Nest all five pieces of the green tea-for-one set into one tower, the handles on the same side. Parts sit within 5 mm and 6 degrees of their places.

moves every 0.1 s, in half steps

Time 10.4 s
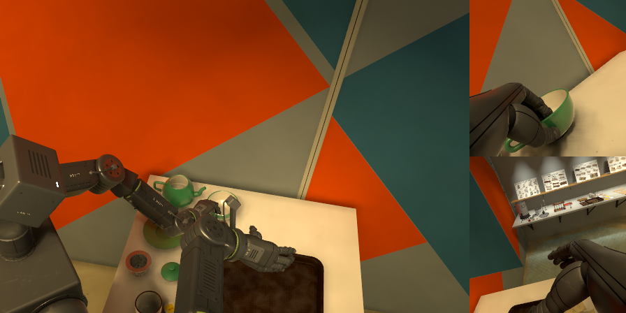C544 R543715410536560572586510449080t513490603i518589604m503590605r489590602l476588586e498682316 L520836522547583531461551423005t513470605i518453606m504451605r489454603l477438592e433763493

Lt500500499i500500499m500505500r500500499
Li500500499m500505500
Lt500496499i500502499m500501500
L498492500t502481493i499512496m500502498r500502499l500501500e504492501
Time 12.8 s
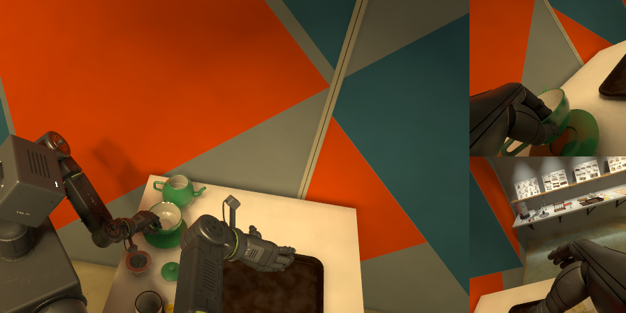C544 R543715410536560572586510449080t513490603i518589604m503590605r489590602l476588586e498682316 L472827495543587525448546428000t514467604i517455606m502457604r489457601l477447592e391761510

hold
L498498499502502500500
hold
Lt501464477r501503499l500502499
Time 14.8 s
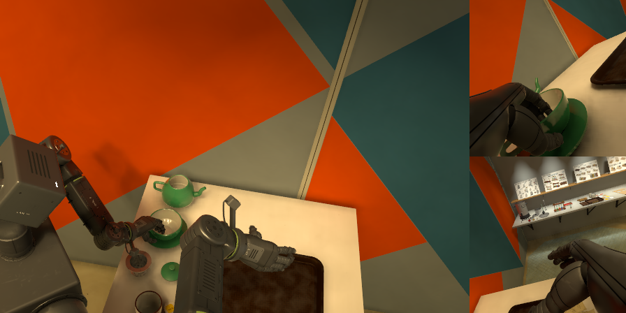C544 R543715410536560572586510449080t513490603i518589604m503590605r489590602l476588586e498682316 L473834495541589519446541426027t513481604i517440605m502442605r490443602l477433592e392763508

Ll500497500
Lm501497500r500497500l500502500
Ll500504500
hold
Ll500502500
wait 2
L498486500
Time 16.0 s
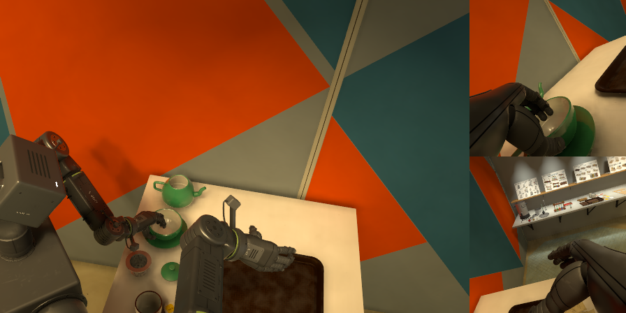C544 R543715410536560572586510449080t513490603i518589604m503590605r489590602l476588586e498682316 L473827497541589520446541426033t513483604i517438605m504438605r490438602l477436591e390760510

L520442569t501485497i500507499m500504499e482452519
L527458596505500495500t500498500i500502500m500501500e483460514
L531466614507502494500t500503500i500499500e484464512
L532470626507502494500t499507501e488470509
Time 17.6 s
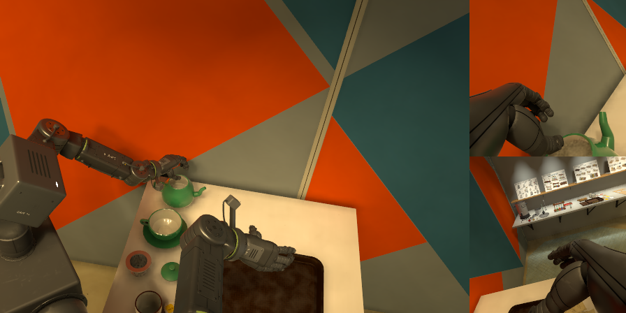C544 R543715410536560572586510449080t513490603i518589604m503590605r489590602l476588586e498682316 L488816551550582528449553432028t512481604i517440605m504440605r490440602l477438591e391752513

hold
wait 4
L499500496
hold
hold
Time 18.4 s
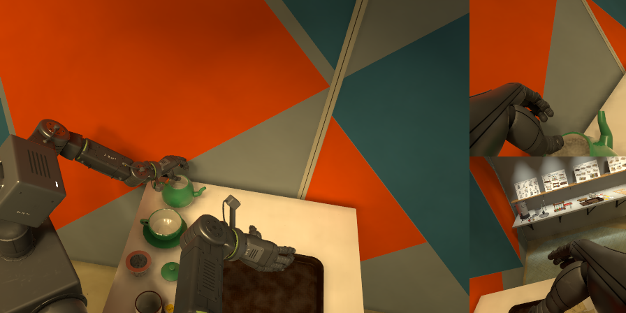C544 R543715410536560572586509449080t513490603i518589604m503590605r489590602l476588586e498682316 L488816551550582528449554432028t512481604i517440605m504440605r490440602l477438591e392752513

hold
L501508504
L506520509e521510495
L512540518e537522489
L516552523500502500500t500498500i500502500m500502500r500502500l500503500
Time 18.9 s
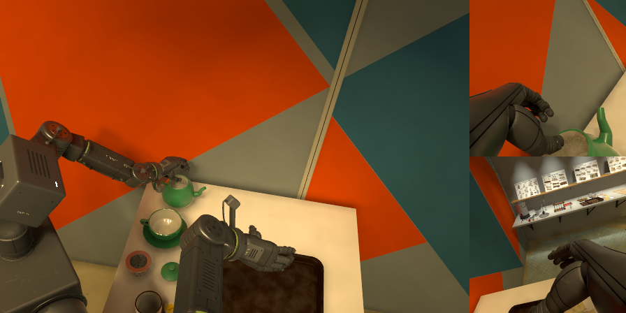C544 R543715410536560572586509449080t513490603i518589604m503590605r489590602l476588586e498682316 L489819552550582528449554432028t512481604i517440605m504440605r490440602l477438591e394754512

L515552521t500495500i500504500m500505500r500505500l500505500
L512542516i500504500l500505500
L506524509t500496500i500504500m500505500r500505500l500505500
Lt500497500i500504500m500505500r500504500l500505500
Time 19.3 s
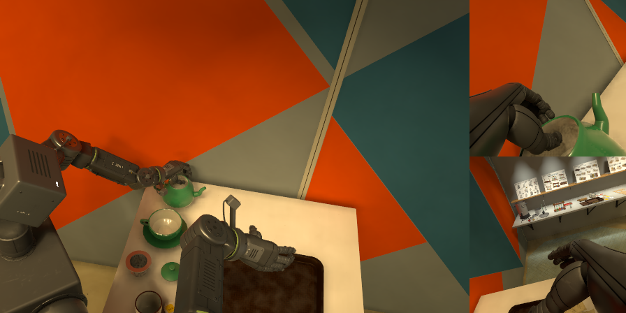C544 R543715410536560572586509449080t513490603i518589604m503590605r489590602l476588586e498682316 L491827556550582527449553433019t513476604i517445605m504445605r490445602l477444591e400759510

Lt500497500i500504500m500505500r500504500l500505500
Lt500497500i500504500m500505500r500505500l500504500
Lt500496500i500504500m500505500r500505500l500504500
Lt500496500i500505500m500505500r500505500l500504500
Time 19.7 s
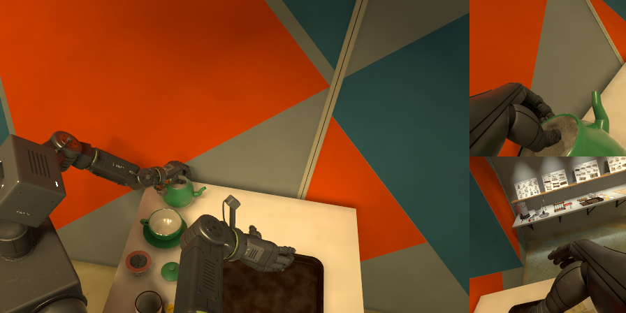C544 R543715410536560572586509449080t513490603i518589604m503590605r489590602l476588586e498682316 L491827556550582527449553433009t513473604i517450605m504452605r490451602l477450592e400759509

Lt500496500i500505500m500505500r500505500l500504500
Lt500496500i500505500m500505500r500505500l500504500
Lt500496500i500505500m500500499r500504500l500504500
Lt500499500i500503500m500502499r500504500l500504500
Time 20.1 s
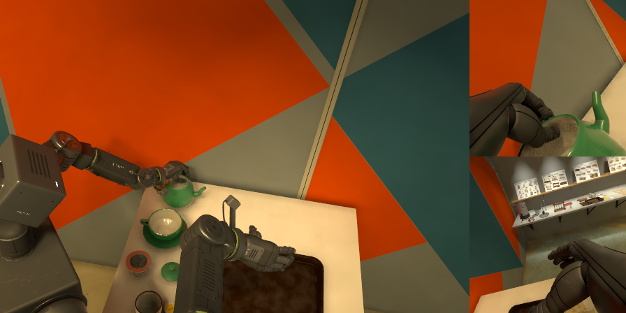C544 R543715410536560572586509449080t513490603i518589604m503590605r489590602l476588586e498682316 L491827556550582527449554433002t513469605i517455606m503454606r490457602l477455592e400759509

Lt501486494i500507496m500506497r500504500l500504500
Lt504472485i499515492m501510495r501504498
L500492498t506464477i499520489m501512494r501506497
L499478496i498519490m501512494r501506497
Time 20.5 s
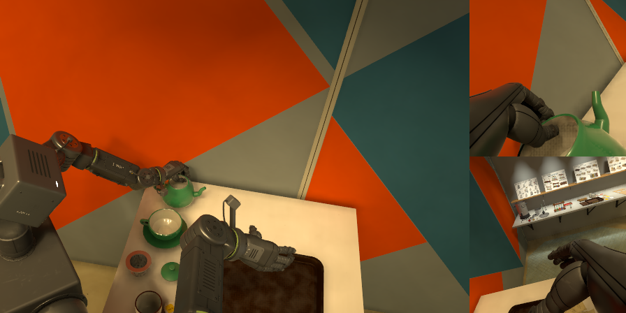C544 R543715410536560572586510449080t513490603i518589604m503590605r489590602l476588586e498682316 L491827556550582527449553433000t513467604i518457605m505456605r490458602l477459592e400759509

L499452496r501505497l500501500
L499424494500500502500r501504498
L496402482i498519489r500502499e469434526
L489388462499502502500
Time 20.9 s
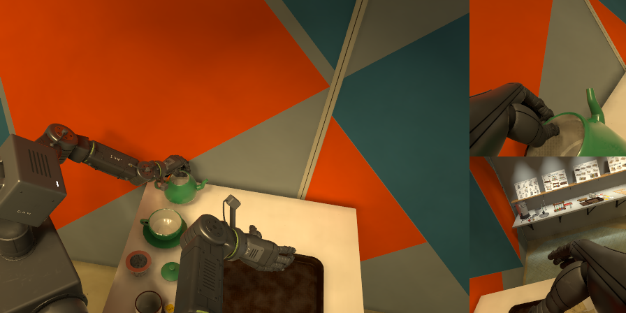C544 R543715410536560572586509449080t513490603i518589604m503590605r489590602l476588586e498682316 L491818555549582528449554433000t514467604i518457605m503457605r490461601l477460592e396753512

L484400434497504505500
L478422405496506507500
L476456382496506509500
L474482371496506509500
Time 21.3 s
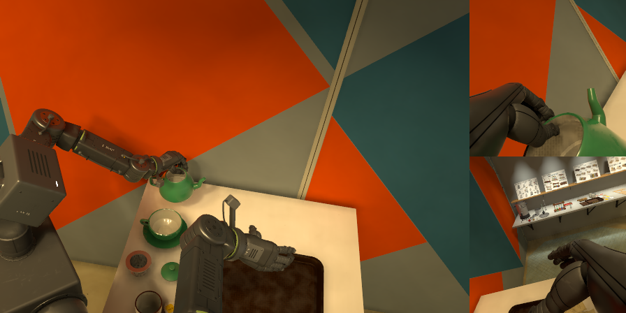C544 R543715410536560572586509449080t513490603i518589604m503590605r489590602l476588586e498682316 L489804542547584526446551433000t514467604i518457605m503457605r490461601l477460592e388744515

L474500371496506509500e490496500
L475508378496506507500e498500500
L480508396497506505500
L483506420497506505500
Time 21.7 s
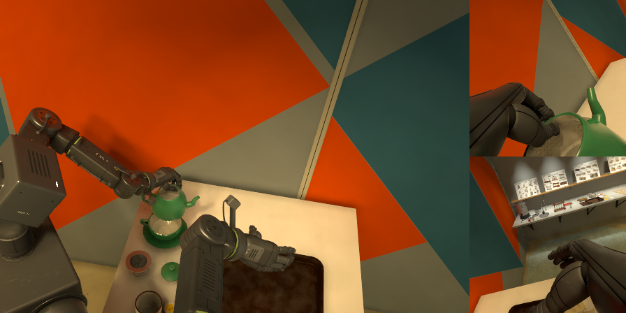C544 R543715410536560572586510449080t513490603i518589604m503590605r489590602l476588586e498682316 L485805522545586523442548434000t514467604i518457605m503457605r490461601l477460592e387744515

L488502447
hold
L497500488t503465477
hold
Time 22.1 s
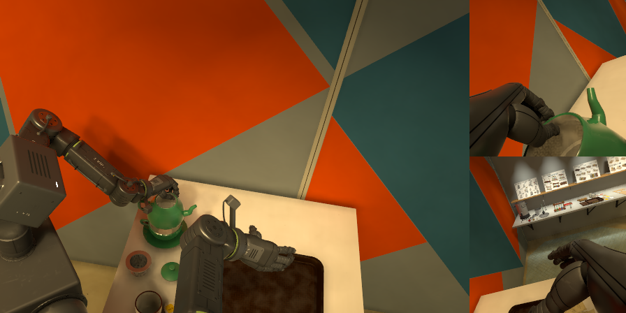C544 R543715410536560572586509449080t513490603i518589604m503590605r489590602l476588586e498682316 L484806515544587522440546435000t514467604i518457604m503457605r490461601l477460592e387744515

hold
hold
L498508499500502502500
L498522500502504501500
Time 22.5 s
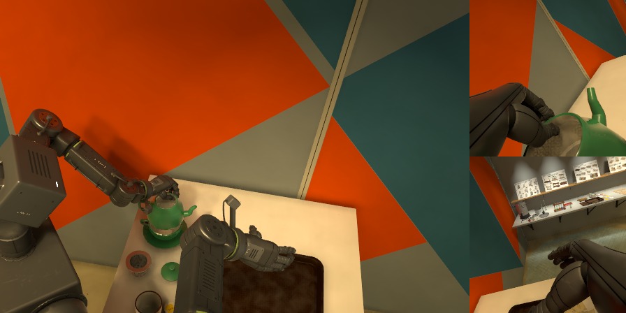C544 R543715410536560572586509449080t513490603i518589604m503590605r489590602l476588586e498682316 L484806515544587522440546435000t514467604i518457604m503457605r490461601l477460592e387745515

L498532500502504501500
L498536500502504501500
L498532499
L498528499t502472485i498514493m501508496
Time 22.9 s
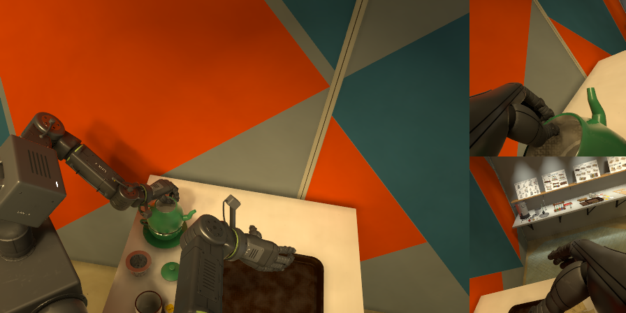C544 R543715410536560572586510449080t513490603i518589604m503590605r489590602l476588586e498682316 L484812516544587522438547437000t514467604i518457604m503457605r490461601l477460592e388747514

L498518499t500490496i499505498m500503499r500501500
Lt500501500i500499500m500499500r500499500l500499500
Lt500501500i500499500r500498500l500498500
Lt500501500i500498500m500498500r500497500l500497500
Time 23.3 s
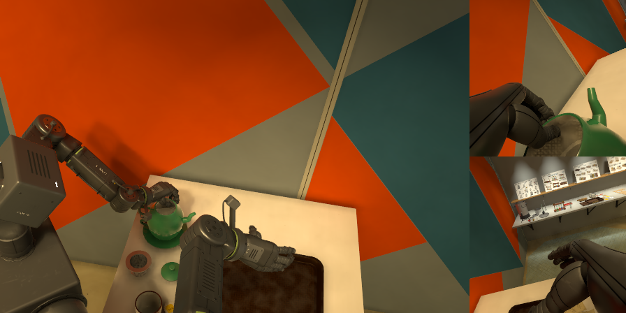C544 R543715410536560572586510449080t513490603i518589604m503590605r489590602l476588586e498682316 L484814516544587522438547438002t514470604i518455605m504455605r490460601l477458592e389749514

Lt500501500i500498500m500498500r500497500l500497500
Lt500505500i500495500m500493500r500493500l500495500
Lt499509500i500488500m500486500r500486501l499485500
Li500490500m500490500r500487501
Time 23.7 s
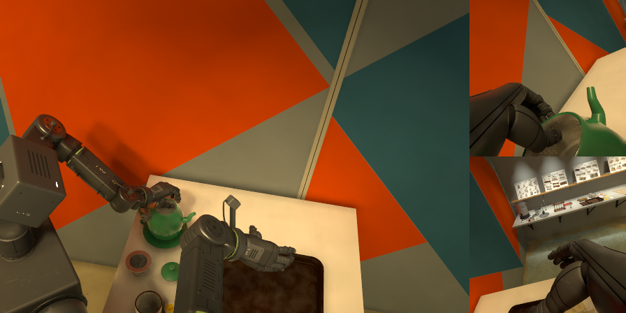C544 R543715410536560572586510449080t513490603i518589604m503590605r489590602l476588586e498682316 L484815516543587522437547437018t513476604i518446605m503445605r489449602l477447592e389749514

Lr500491501l500491500
Ll500496500
hold
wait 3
L494486493
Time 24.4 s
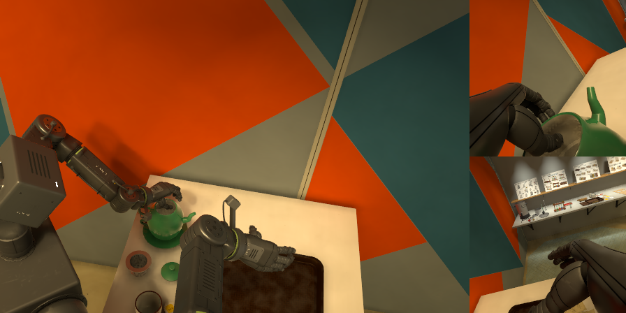C544 R543715410536560572586510449080t513490603i518589604m503590605r489590602l476588586e498682316 L484814516543587522437547437024t513479604i518443605m503442605r489443602l477441592e389749514

L489470488e491482504
L478448476e479474505
L468436462498504500500t500503500i499496500m500497500r500496500l500496500e466466506
L457448440491510506500t500509500i499491500m500491500r500490500l500490500
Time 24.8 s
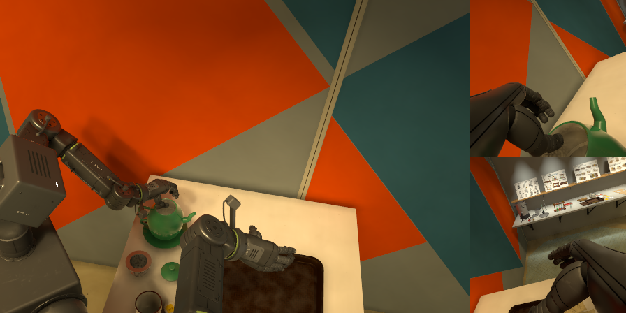C544 R543715410536560572586509449080t513490603i518589604m503590605r489590602l476588586e498682316 L480806511543588521437546438028t513481604i518440605m503441605r489440602l477438592e386745515

L450470419486516511500t500514500i500486500m500486500r500486500l500486500
L444496400481522515500t500517500i500484500m500483500r500484500l501487499
L441514389479528517500t500518500i500483500m500483500r500484500l501488497
L439524381476530520500t500518499i500483499m500483500r500485500l500489496
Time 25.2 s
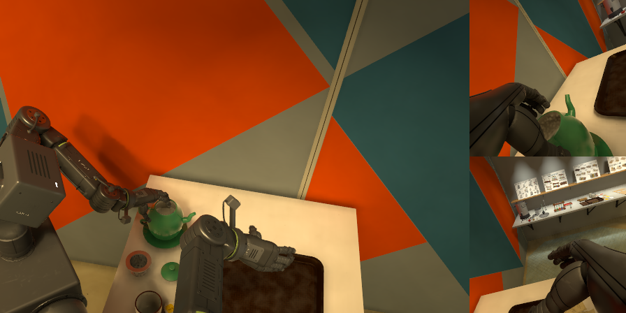C544 R543715410536560572586510449080t513490603i518589604m503590605r489590602l476588586e498682316 L471806495538592507426534442070t513502605i518419605m503419606r489420603l477421590e379742514

L439526381476530520500m500488500r500487499l499491496e485500497
L440528385476530520500l499493496e493500497
L447534395475528518500
L459550421477526518500
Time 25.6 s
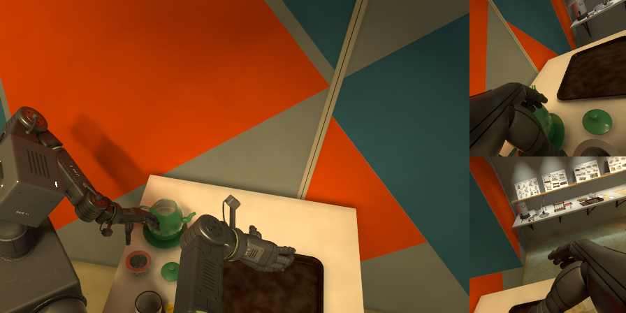C544 R543715410536560572586509449080t513490603i518589604m503590605r489590602l476588586e498682316 L462811476527596489415519452081t513510603i518411604m503410606r489410602l477414587e377743514

L474564449479524515500
L486566477484520512500
L493556489488516509500
L497534497
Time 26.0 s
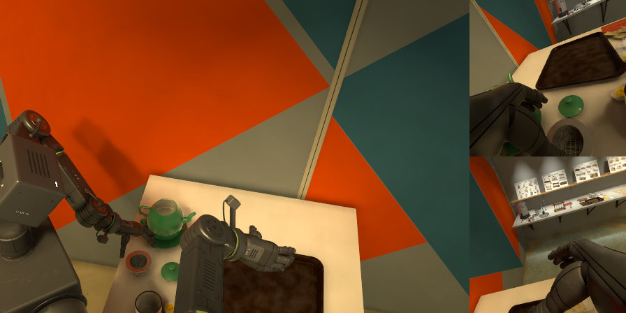C544 R543715410536560572586510449080t513490603i518589604m503590605r489590602l476588586e498682316 L460821471519596478409509460081t513510603i518411604m503410606r489410602l477414587e378746514

hold
hold
hold
hold
L501510496
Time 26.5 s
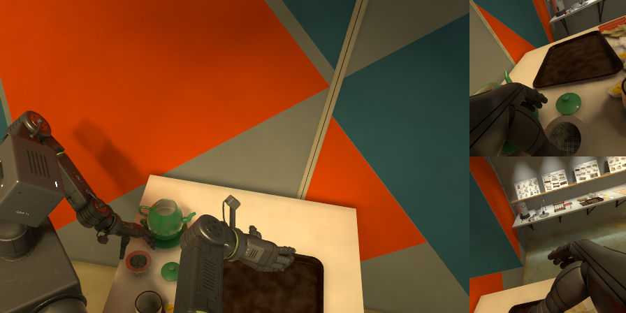C544 R543715410536560572586510449080t513490603i518589604m503590605r489590602l476588586e498682316 L460822471518596477408508461081t513510603i518411604m503410606r489410602l477414587e379746513

L501524494
L504542489500500502500e528524497
L503554487e534530496
L503554487
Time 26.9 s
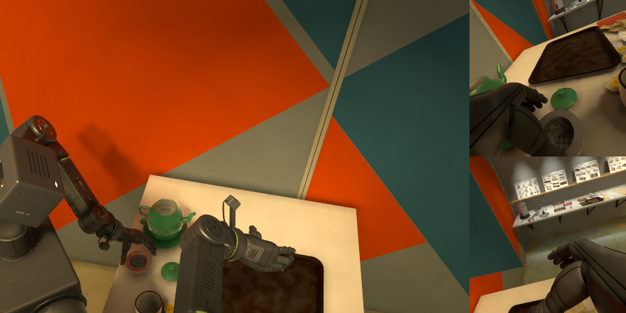C544 R543715410536560572586510449080t513490603i518589604m503590605r489590602l476588586e498682316 L461830469518596477408507461081t513510603i518411604m503410606r489410602l477414587e382749513

L502544489
L500526492
hold
hold
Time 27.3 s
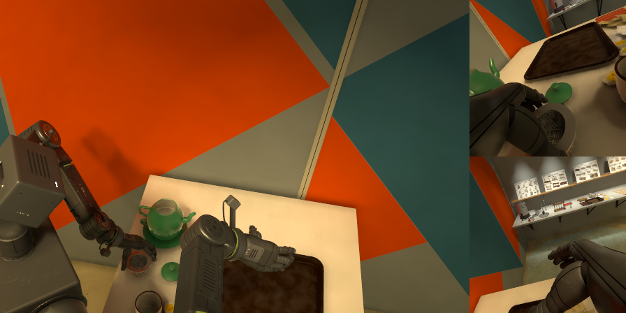C544 R543715410536560572586510449080t513490603i518589604m503590605r489590602l476588586e498682316 L461834468518596477408507461081t513510603i518411604m503410606r489410602l477414587e385753512

Lt500498501i500506501m500503500r500504500l500503502
Lt500496501i500509501m500505499r500506500l500505503
Lt500495501m500504500r500506500
Lt500495501i500506500m500505500r500506500l500504502
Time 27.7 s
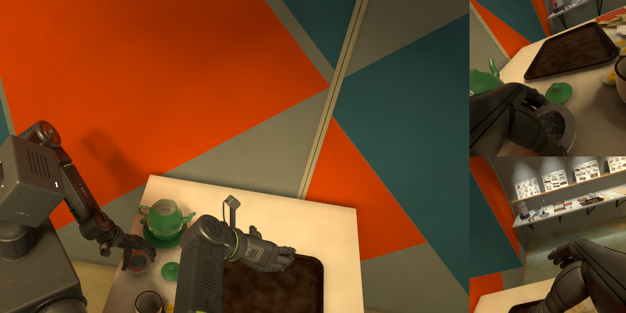C544 R543715410536560572586510449080t513490603i518589604m503590605r489590602l476588586e498682316 L461834468517596477408507461079t513508604i518418605m503415605r489416602l477420590e385753512

Lt499500500i500500501m500505500r500506500l500505502
Lm500505500r500506500l500505502
Li500502500m500499500r500505500l500502501
Lt501494502i500505500m500500501l500499500
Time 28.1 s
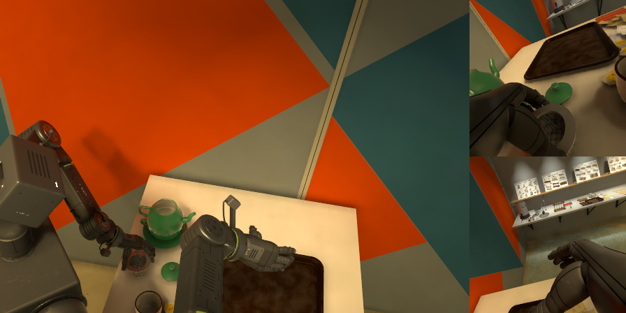C544 R543715410536560572586510449080t513490603i518589604m503590605r489590602l476588586e498682316 L461834468517596477408507461077t512509604i518420606m503418605r489423602l477424591e385753512

Lt500493502i500505500m500501500
Lt500492502i500505500m500503500l499500500
Lr500502500
hold
Ll500499500
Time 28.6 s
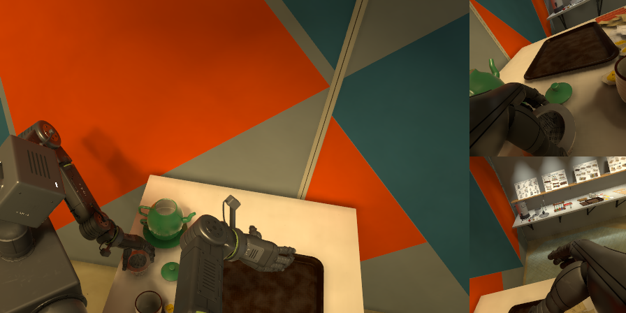C544 R543715410536560572586510449080t513490603i518589604m503590605r489590602l476588586e498682316 L461834468517596477408507461074t513507604i518420605m503420605r489424602l477425592e385753512

Lt499494501
hold
hold
hold
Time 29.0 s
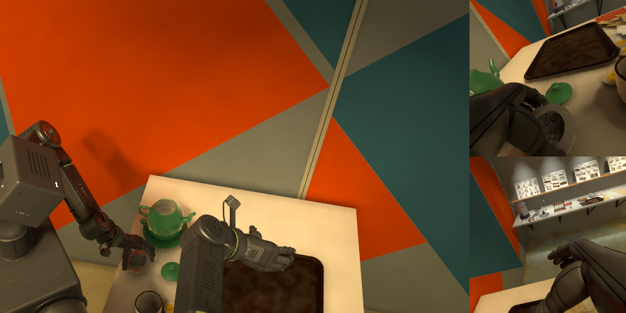C544 R543715410536560572586510449080t513490603i518589604m503590605r489590602l476588586e498682316 L461834468518596477408507461073t512506604i518421605m503420605r489424602l477424591e385753512

L498486500
L498468500i499505501r501502501
L498440500500498500500
L500414500500496500500
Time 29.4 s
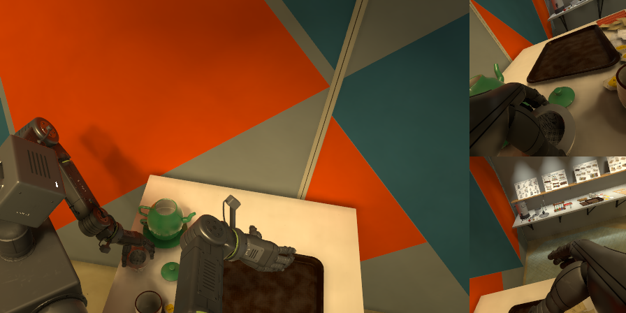C544 R543715410536560572586510449080t513490603i518589604m503590605r489590602l476588586e498682316 L461828469518596477408507460073t512506604i518421605m503420605r490425602l477424591e384751513

L503392505500492498500e472444513
L507378513500490498500r500500499e473440508
L514378532498484499500e468440505
L522384550498480499500e472442503
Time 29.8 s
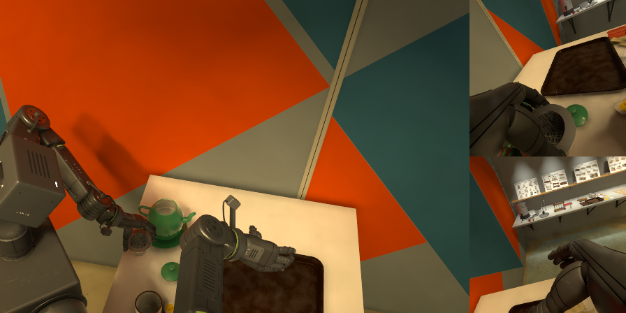C544 R543715410536560572586509449080t513490603i518589604m503590605r489590602l476588586e498682316 L463809472520595478412508454073t512506604i517421605m503420605r490424602l477424591e379742514

L534402574498474499500t501495502r500502500
L542422591498468499500
L550442605498464499500
L553456611497462497500
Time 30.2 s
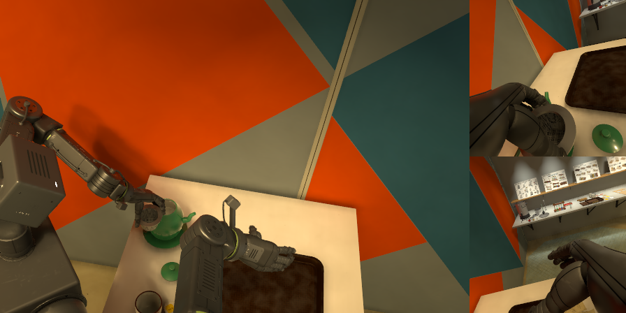C544 R543715410536560572586509449080t513490603i518589604m503590605r489590602l476588586e498682316 L470796488524595480421507439074t513507604i517421605m503420605r489425602l477424591e376734515

L552464609497464497500
L549472602499466496500
L538484582500472498500
L526498560500476498500
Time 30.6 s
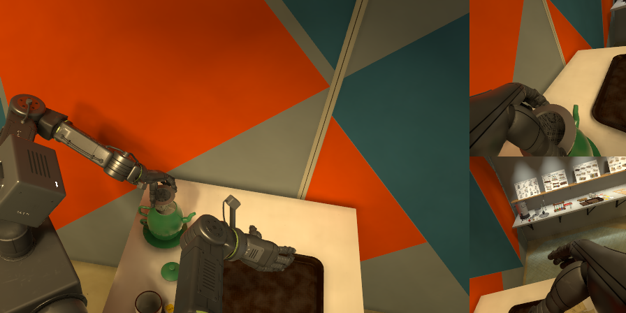C544 R543715410536560572586509449080t513490603i518589604m503590605r489590602l476588586e498682316 L477792504529594483434507425074t513507604i517421605m503420605r489425602l477424591e378733515

L514514534500482498500e525500502
L506524515500486498500
L501520504t499494502i500505501
hold
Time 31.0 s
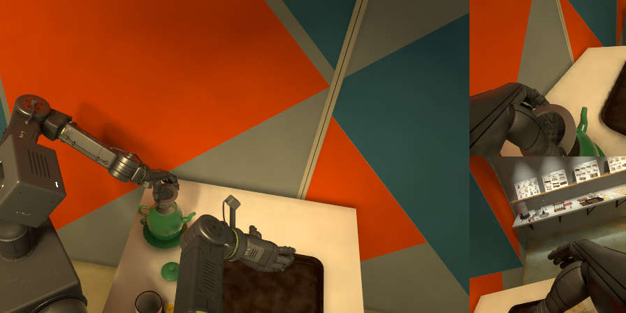C544 R543715410536560572586510449080t513490603i518589604m503590605r489590602l476588586e498682316 L479796507531594485440507421075t512508604i518420605m503420605r489425602l477424591e381733516

L500504498502498500500
hold
hold
hold
L498502499496500499500
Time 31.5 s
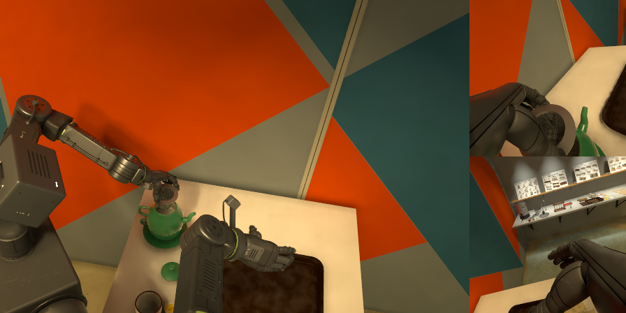C544 R543715410536560572586510449080t513490603i518589604m503590605r489590602l476588586e498682316 L479796507531594486440508420074t512507604i518420606m503420605r489425602l477424591e382733516

L500504500491500498500
L500508500486500495500
L500512500485500495500
L500524498488500495500
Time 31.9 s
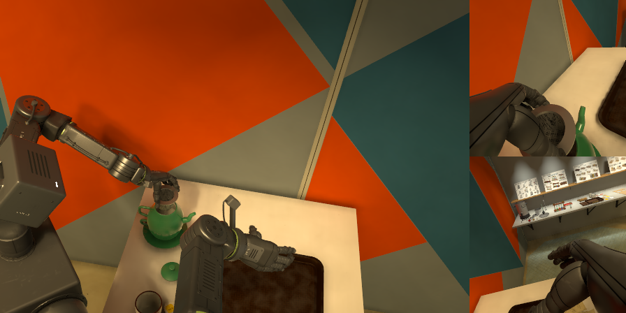C544 R543715410536560572586510449080t513490603i518589604m503590605r489590602l476588586e498682316 L479797507533592480440504420074t512507604i518420606m503420605r489425602l477424591e381734516

L500538500493500497500
L500554498
L500562498t501495501i500506500
L498558499
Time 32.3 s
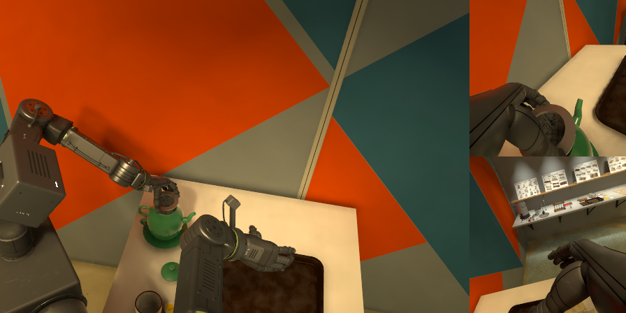C544 R543715410536560572586510449080t513490603i518589604m503590605r489590602l476588586e498682316 L479805507534591477440502420074t512507604i518421606m503420605r489426602l477424591e382737515

L498544499t501496501i500504500r500500501
L498526499t500499501i500501501r500499500
L497518497t499500500i500499500m500499500
Lt500501500i500498500m500498500r500499500l500499499
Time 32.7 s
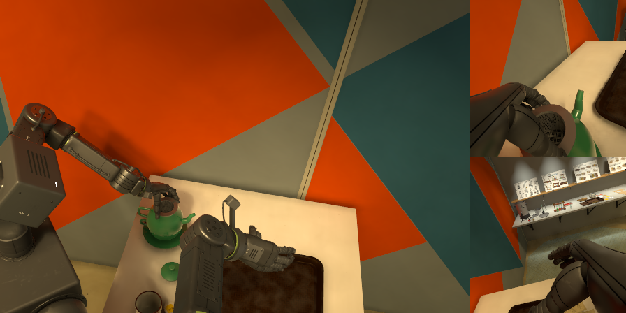C544 R543715410536560572586509449080t513490603i518589604m503590605r489590602l476588586e498682316 L479811507534591477440502420075t512508604i518420606m503420606r490424602l477424591e384740515

Lt500501500i500498500m500497500l500498499
Lt500502499i500497500m500497500r500498500l500497499
Li500494499m500493500r500494500l500495498
Li500494499m500493500r500488500l500491496
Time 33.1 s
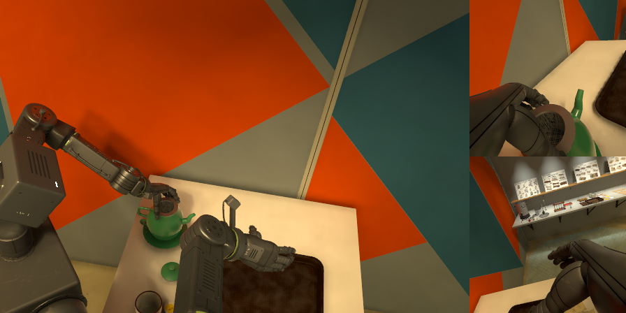C544 R543715410536560572586509449080t513490603i518589604m503590605r489590602l476588586e498682316 L479812507534591477440502420081t512510603i518416605m503416606r490421602l477420590e384740515

Lr500487500
Lr500494500
Lt501500500l499497498
hold
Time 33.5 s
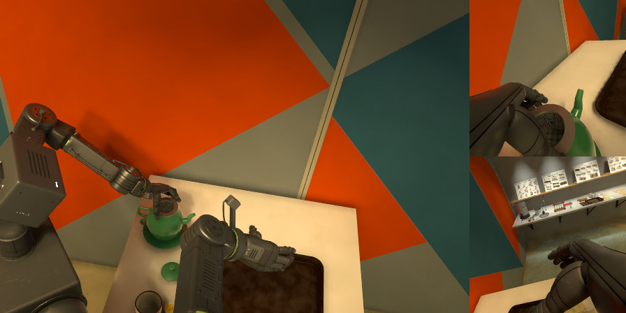C544 R543715410536560572586509449080t513490603i518589604m503590605r489590602l476588586e498682316 L479812507534591477440502420081t512510603i518411604m503411606r490410602l477414587e384740515

hold
Li500499500
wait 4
L498496499
L496488501
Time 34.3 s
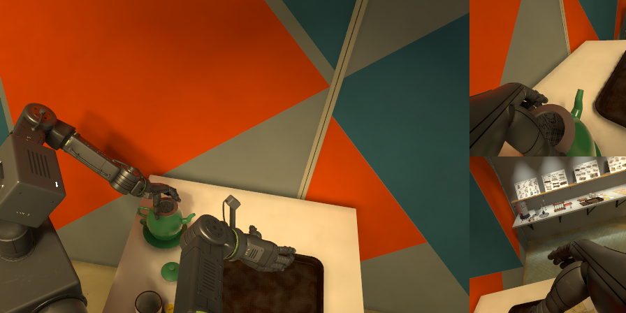C544 R543715410536560572586510449080t513490603i518589604m503590605r489590602l476588586e498682316 L479811507534591477440502420081t513510603i518411604m503411606r490410602l477415587e384740515

L495476503
L491458506
L489444507
L489444505e478470501
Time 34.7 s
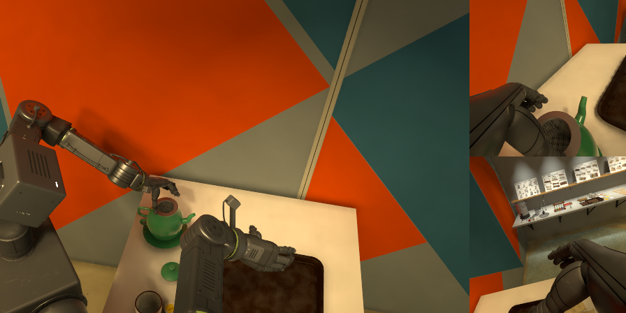C544 R543715410536560572586509449080t513490603i518589604m503590605r489590602l476588586e498682316 L478805508534591477440502420081t513510603i518411604m503411606r490410602l477414587e381738515

L489454505
hold
L496486501l500498499
hold
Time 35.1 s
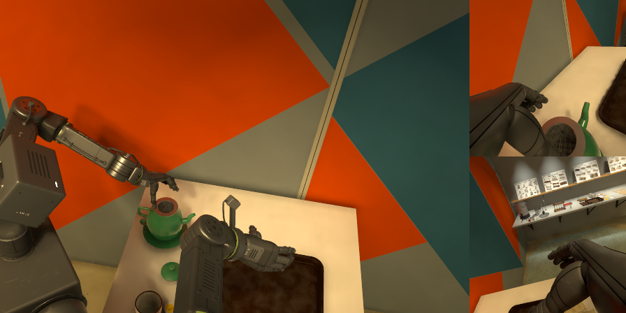C544 R543715410536560572586510449080t513490603i518589604m503590605r489590602l476588586e498682316 L477800509534591477440502420081t513510603i518411604m503411606r490410602l477413586e379735515

hold
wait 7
Li499499500m500506500r500502500
Li497499499m500530494r500521501l500508504
Li496500499m501547476r501546487l503533504
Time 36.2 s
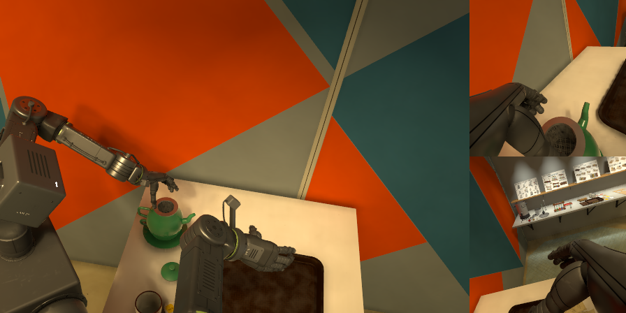C544 R543715410536560572586509449080t513490603i518589604m503590605r489590602l476588586e498682316 L477800509534591477440502420076t513510603i516411604m503433602r490425603l477418589e378735515

Li496500499m502541462r502549465l506552486
Li498500500m502520469r502531455l505542463
Lr501510469l502519463
Lm500502494l500503481
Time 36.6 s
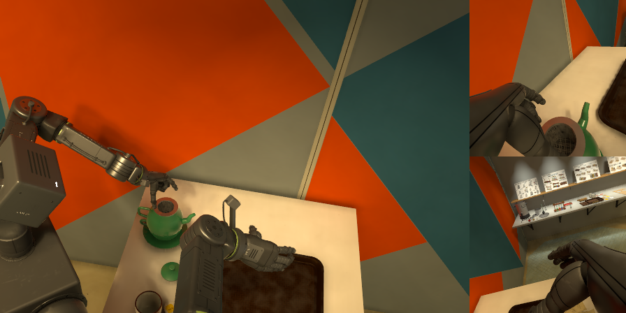C544 R543715410536560572586509449080t513490603i518589604m503590605r489590602l476588586e498682316 L477800509534591477440502420061t513510603i513411604m505463567r492467558l482468554e378735515

Lm500501495r500499497l500500496
Lm500500496r500500499l501500498
Lr500500499
hold
L501500494t499490502i499510502l500499498
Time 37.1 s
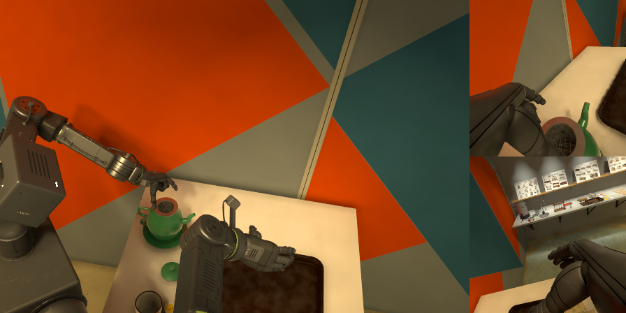C544 R543715410536560572586509449080t513490603i518589604m503590605r489590602l476588586e498682316 L477800509534591477440502420060t513510603i513411604m505463562r492466556l482468551e378735515

L502504481498498499500t499484502i499516502
L503508462497496497500t500484501i500515501
L508516437497494497500t500489500i500511500
L510520413497492495500t500490500i500510500
